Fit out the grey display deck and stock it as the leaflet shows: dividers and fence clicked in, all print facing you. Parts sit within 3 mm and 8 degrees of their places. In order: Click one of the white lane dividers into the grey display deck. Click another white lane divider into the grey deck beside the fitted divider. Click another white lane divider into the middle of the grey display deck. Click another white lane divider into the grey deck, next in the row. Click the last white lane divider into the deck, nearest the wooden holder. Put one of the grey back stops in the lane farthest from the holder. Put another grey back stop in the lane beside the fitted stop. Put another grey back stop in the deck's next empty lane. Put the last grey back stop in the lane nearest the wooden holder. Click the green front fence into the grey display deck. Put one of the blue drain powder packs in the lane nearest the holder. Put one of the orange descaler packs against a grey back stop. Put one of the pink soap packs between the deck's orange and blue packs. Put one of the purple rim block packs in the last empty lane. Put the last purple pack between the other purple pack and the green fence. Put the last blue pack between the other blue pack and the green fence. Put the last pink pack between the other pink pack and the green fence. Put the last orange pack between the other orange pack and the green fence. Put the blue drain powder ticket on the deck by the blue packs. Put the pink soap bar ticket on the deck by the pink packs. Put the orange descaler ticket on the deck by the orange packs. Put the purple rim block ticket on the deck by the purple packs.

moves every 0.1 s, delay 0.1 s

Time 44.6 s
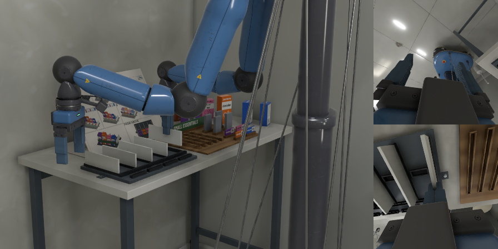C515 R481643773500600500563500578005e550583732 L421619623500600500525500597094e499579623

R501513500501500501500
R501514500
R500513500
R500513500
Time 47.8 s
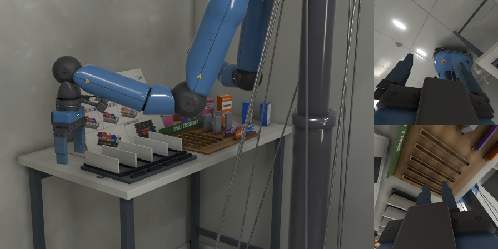C515 R512632810499600500600501492027e549582740 L421619623500600500525500597094e499579623

R537498545500534499500
R534501542500531499500
R529504536501527500500
R521508526501519500500
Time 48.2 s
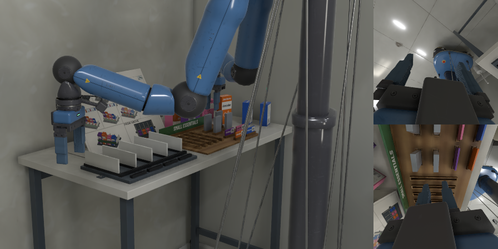C515 R525632827500600499587500451027e549581750 L421619623500600500525500597094e499579623

R513512516501512499500
R506512507
R501508502500502500500
R500504500
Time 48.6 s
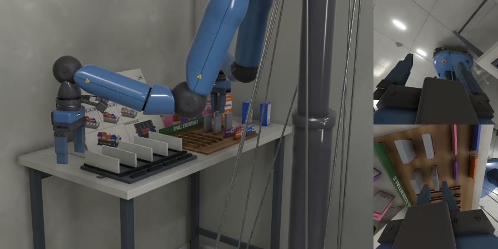C515 R530637833500600500578500438027e549579755 L421619623500600500525500597094e499579623

hold
hold
hold
R500512500501499500500
R499523500
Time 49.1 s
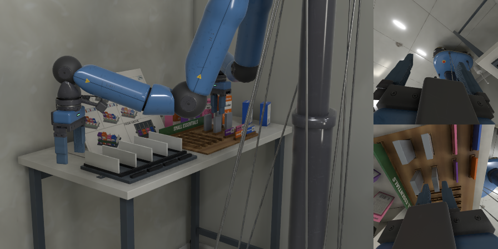C515 R530638833500600500578500437027e549579755 L421619623500600500525500597094e499579623

R499521499
R500512500500500500479
R500505500
hold
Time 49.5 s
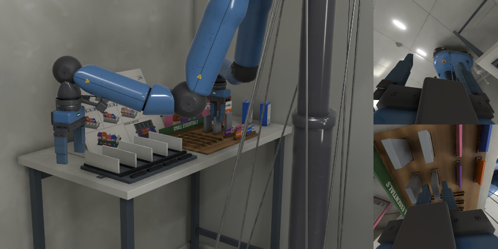C515 R530646833500600500578500438027e549579755 L421619623500600500525500597094e499579623

hold
hold
hold
R500498500
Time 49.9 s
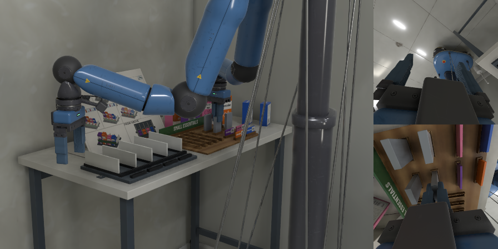C515 R530646833500600500578500438011e549579755 L421619623500600500525500597094e499579623

R500489500
R500480499
R496476495
R490477488
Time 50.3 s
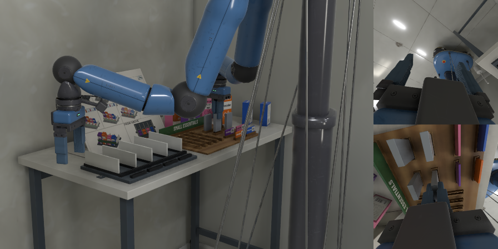C515 R530641833500600500578500438011e549579755 L421619623500600500525500597094e499579623

R479478476
R469480465500501501500
R463482458501501501500
R460484454501500502500
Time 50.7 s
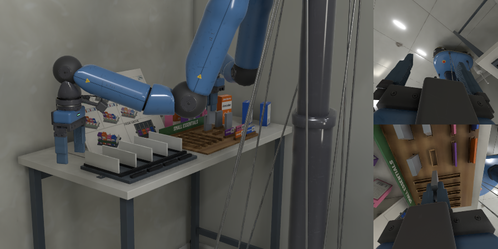C515 R519630820499600501578501437011e549582744 L421619623500600500525500597094e499579623

R459486454
R459487454500500502500
R459487453
R459488453500500502500
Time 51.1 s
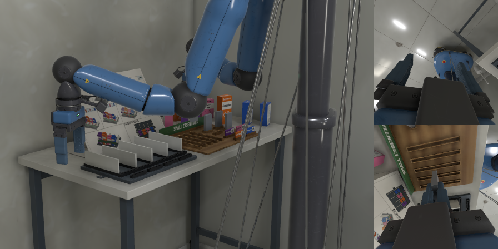C515 R501624799498600503578504437011e550583735 L421619623500600500525500597094e499579623

R458488453
R458489453500500501500
R458489453501499501500
R458489453
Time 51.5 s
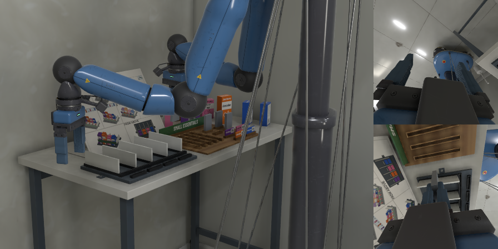C515 R483619778497600504578505438011e548583733 L421619623500600500525500597094e499579623

R458490453500499501500
R458492453500499501500
R458493453500498501500
R457494453500498500500
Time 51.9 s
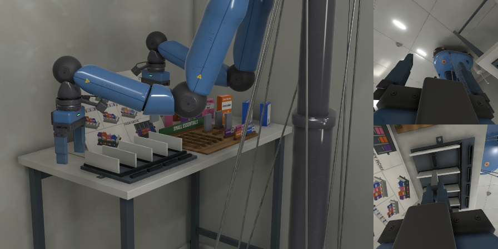C515 R465615757496600506579507439011e539582732 L421619623500600500525500597094e499579623

R457497453499498499500
R457502453499498498500
R461510457499499498500
R466518463498501499500
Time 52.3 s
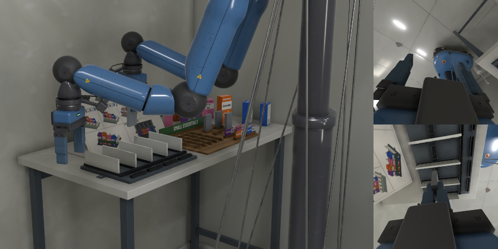C515 R447615736498600506581505442011e523577729 L421619623500600500525500597094e499579623

R471530469497502499500
R476538475496503500500
R483539483497503501500
R489535490498502501500
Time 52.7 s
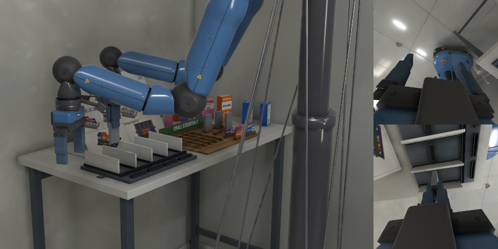C515 R435629723501600502579501439011e514573726 L421619623500600500525500597094e499579623

R495524495
R498513498
R500506499
R500502500
